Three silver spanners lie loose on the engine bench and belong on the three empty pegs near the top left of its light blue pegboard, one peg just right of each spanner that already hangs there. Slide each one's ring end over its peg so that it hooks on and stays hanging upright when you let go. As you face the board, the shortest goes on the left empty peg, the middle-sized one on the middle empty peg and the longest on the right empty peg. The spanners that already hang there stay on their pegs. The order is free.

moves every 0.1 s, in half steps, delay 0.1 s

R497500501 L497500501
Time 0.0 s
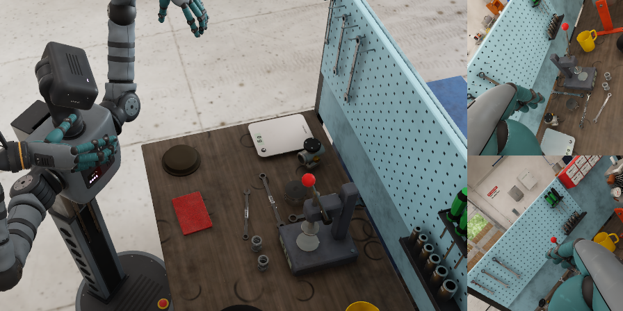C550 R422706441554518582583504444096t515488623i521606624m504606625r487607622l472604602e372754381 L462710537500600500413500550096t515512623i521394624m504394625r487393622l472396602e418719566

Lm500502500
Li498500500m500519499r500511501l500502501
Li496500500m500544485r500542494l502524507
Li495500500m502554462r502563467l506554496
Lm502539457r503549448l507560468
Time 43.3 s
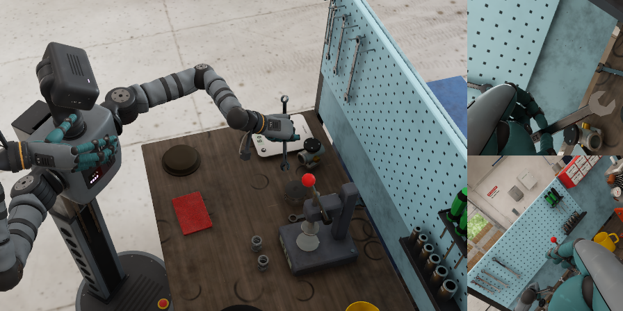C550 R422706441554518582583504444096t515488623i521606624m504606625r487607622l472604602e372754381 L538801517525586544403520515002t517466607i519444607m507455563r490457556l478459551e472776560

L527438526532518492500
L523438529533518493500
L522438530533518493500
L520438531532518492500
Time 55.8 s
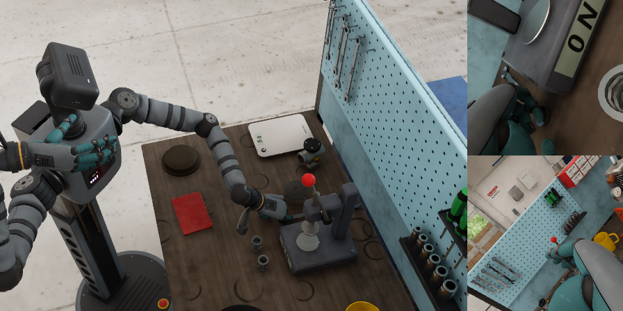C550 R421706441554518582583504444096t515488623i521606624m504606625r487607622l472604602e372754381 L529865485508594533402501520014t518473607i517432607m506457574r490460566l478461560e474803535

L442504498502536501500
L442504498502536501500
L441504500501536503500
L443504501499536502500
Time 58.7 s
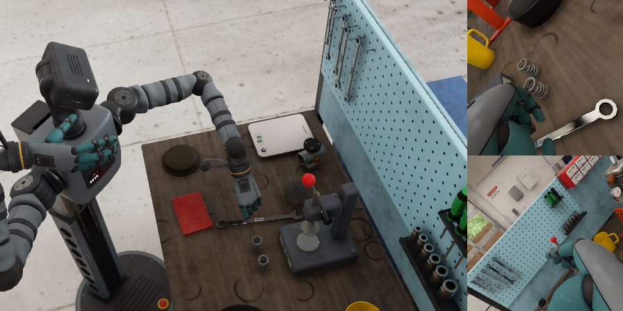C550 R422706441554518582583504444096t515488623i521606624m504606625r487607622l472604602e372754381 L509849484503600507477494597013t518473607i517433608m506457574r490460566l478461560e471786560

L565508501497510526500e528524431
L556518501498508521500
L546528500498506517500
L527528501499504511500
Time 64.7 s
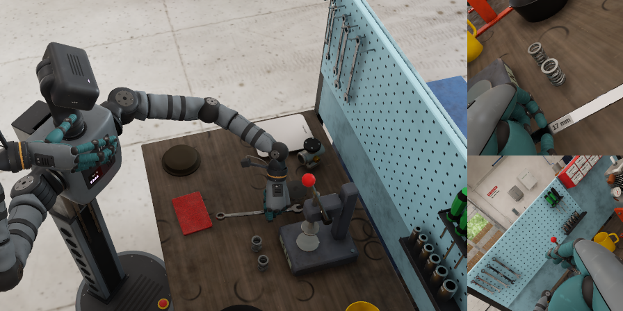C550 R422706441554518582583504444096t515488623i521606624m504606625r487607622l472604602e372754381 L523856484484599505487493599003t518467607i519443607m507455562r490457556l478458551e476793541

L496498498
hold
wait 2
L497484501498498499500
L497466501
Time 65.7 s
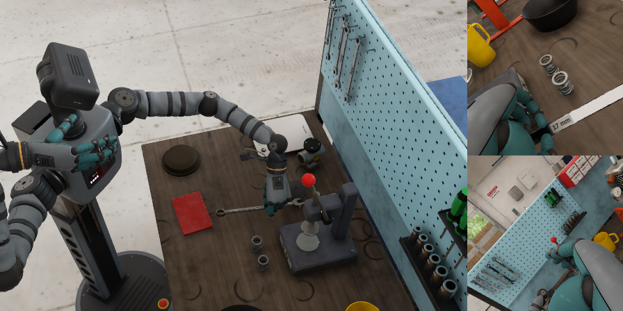C550 R422706441554518582583504444096t515488623i521606624m504606625r487607622l472604602e372754381 L523844483484599497479500598003t518467607i519443607m507455562r490457556l478458551e475789549

L497444496474472497500
L500448496474472497500
L500450496474472497500
L498450495473472499500
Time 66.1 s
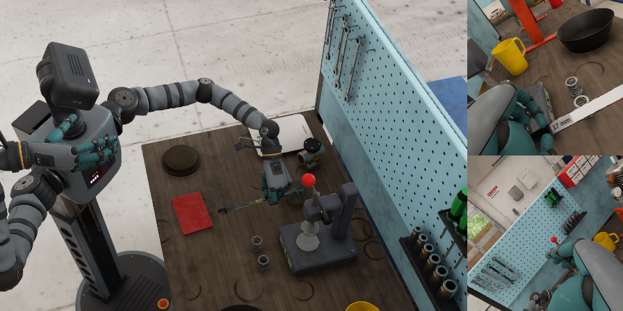C550 R422706441554518582583504444096t515488623i521606624m504606625r487607622l472604602e372754381 L524832481489596476460518590003t518467607i519443607m507455562r490457556l478458551e471787560

L500450496473472499500
L500452496476472498500
L501452494476472498500
L503452495474472497500
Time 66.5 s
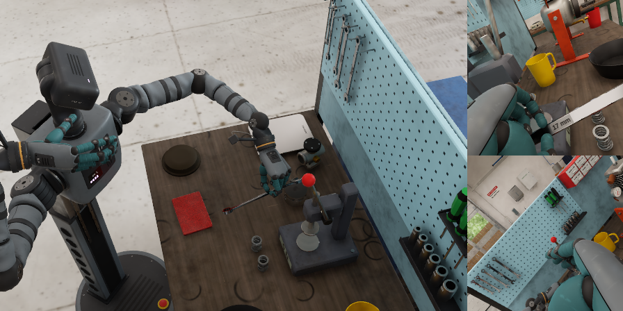C550 R422706441554518582583504444096t515488623i521606624m504606625r487607622l472604602e372754381 L524822480496591458444533576003t518467607i519443607m507455562r490457556l478458551e467785566

L504452497474472497500
L504452497476472498500
L504456497478474499500
L503460499479478498500
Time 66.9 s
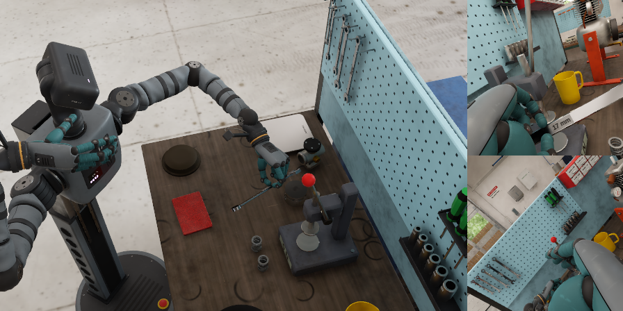C550 R422706441554518582583504444096t515488623i521606624m504606625r487607622l472604602e372754381 L526811478509581442430546555003t518467607i519443607m507455562r490457556l478458551e463782571

L504462502479478498500
L504462502479478500500e490522506
L504462505478478499500e492530502
L509460509476474498500t500493495
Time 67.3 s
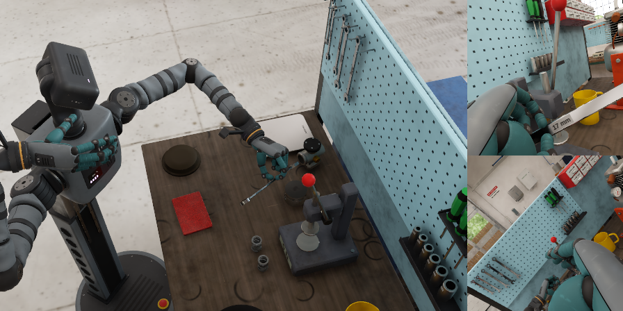C550 R422706441554518582583504444096t515488623i521606624m504606625r487607622l472604602e372754381 L528802478521570432423555532003t518467607i519443607m507455562r490457556l478458551e460784574

L511454513474472497500
L512456516474470497500
L515458519474470497500
L515458522474472497500
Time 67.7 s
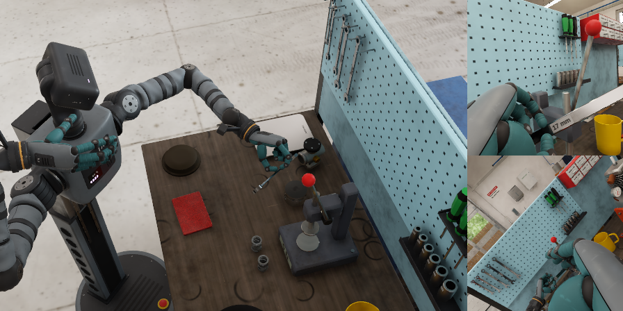C550 R422706441554518582583504444096t515488623i521606624m504606625r487607622l472604602e372754381 L532792481538556426420560504003t518467607i519443607m507455562r490457556l478458551e459792573

L514460524474472497500
L515464526474472497500i501504499
L516466529474472497500
L515468531474472497500
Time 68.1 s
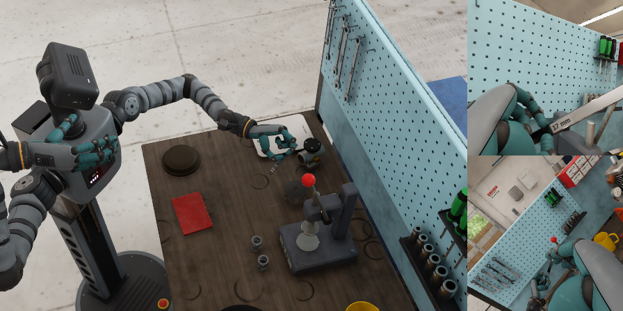C550 R422706441554518582583504444096t515488623i521606624m504606625r487607622l472604602e372754381 L537784487554540426423559475003t517467607i519443608m507455562r490457556l478458551e458800570

L515472531476472498500
L518472530476472498500
L518472530474470497500
L517474532474470497500
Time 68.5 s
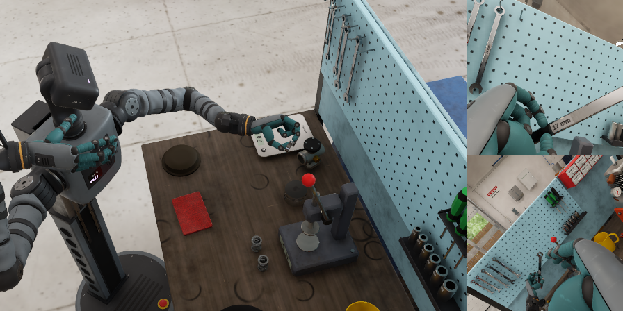C550 R422706441554518582583504444096t515488623i521606624m504606625r487607622l472604602e372754381 L542777494570526433432552449003t517467607i519443608m507455562r490457556l478458551e459809562

L519474533475472496500e510524456
L519474533475472496500
L519476533476472498500
L520478534476472498500
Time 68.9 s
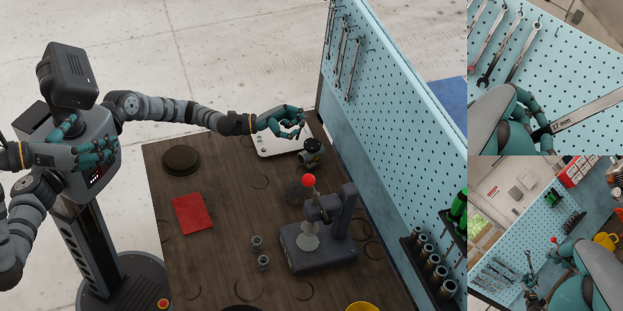C550 R422706441554518582583504444096t515488623i521606624m504606625r487607622l472604602e372754381 L547771501584513447447541426003t517467607i519443608m507455562r490457556l478458551e461814552

L521478532474472497500
L521478532474472497500
L523478533474472497500e524492447
L524478531474472497500
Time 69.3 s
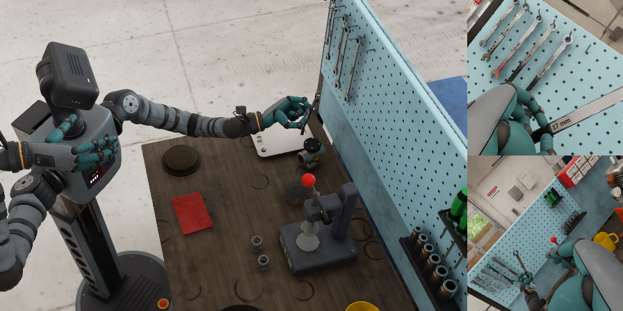C550 R422706441554518582583504444096t515488623i521606624m504606625r487607622l472604602e372754381 L552767508592504462462528412003t517466607i519442608m507455562r490457556l478458551e464815543

L525480529476472498500
L528480529476472498500
L530480528474472497500
L531480526477474497500
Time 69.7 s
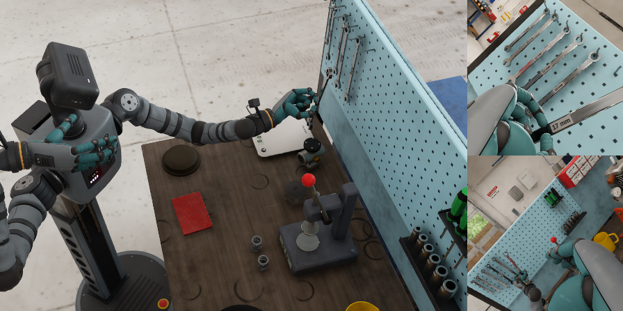C550 R422706441554518582583504444096t515488623i521606624m504606625r487607622l472604602e372754381 L559763516598497482483510402003t517466607i519442608m507455562r490457556l478458551e469812532

L532482522483480498500
L524486515489486499500
L513490509493494501500
L504494505497498501500
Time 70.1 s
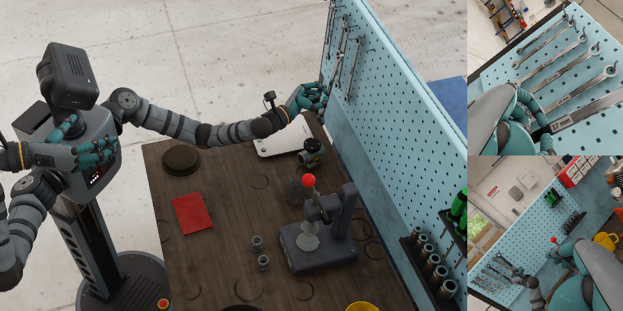C550 R422706441554518582583504444096t515488623i521606624m504606625r487607622l472604602e372754381 L566759521600494499498497400003t517466607i519442608m507455562r490457556l478458551e474804523

hold
Lt502494496i500505498
hold
hold
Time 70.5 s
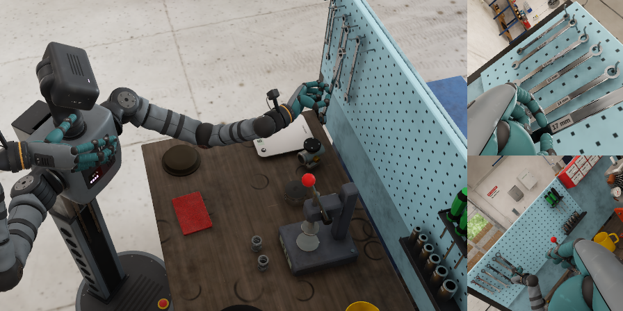C550 R422706441554518582583504444096t515488623i521606624m504606625r487607622l472604602e372754381 L567759521600494500499496400003t518466607i519442608m507455562r490457556l478458551e474803522

L503500504
L512500507
L520500509
L525502509
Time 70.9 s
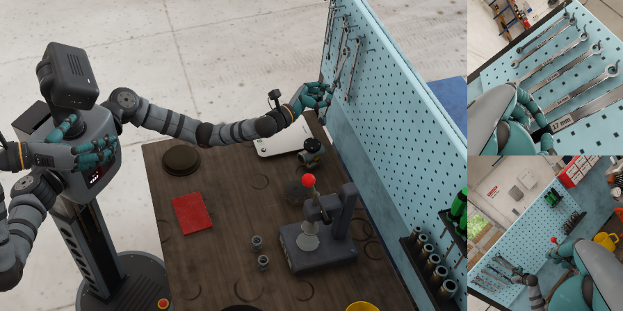C550 R422706441554518582583504444096t515488623i521606624m504606625r487607622l472604602e372754381 L569759522600495500499496400003t518467607i518442608m507455562r490457556l478458551e475802522

L525502509
L519500506
L513498505
L511500506
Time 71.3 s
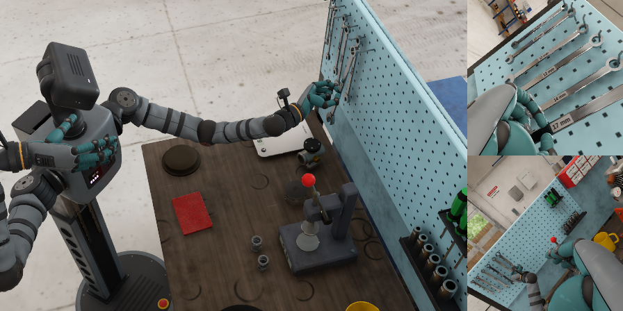C550 R422706441554518582583505444096t515488623i521606624m504606625r487607622l472604602e372754381 L575760523600495500499496400003t518467607i518442608m507455562r490457556l478458551e476798521

L509498505
L509500505
L509502505
L509500505
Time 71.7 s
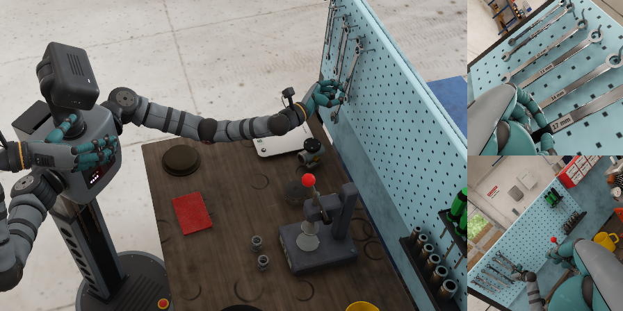C550 R422706441554518582583504444096t515488623i521606624m504606625r487607622l472604602e372754381 L578760524600495499499496400003t518467607i518442608m507455562r490457556l478458551e477796521

L509500505
L507502504
L505504503
L504506502
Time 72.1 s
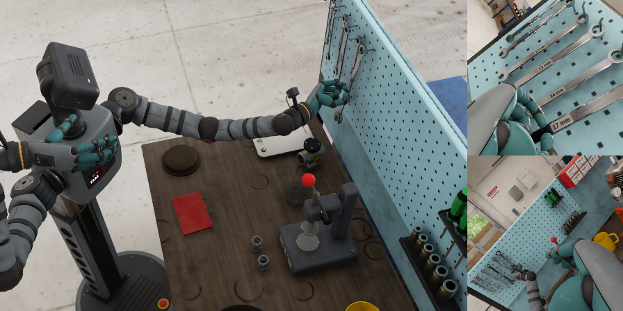C550 R422706441554518582583504444096t515488623i521606624m504606625r487607622l472604602e372754381 L581761525600495499499496400003t518467607i518442608m507455562r490457556l478458551e478794520

L501506503
L499504502
hold
hold
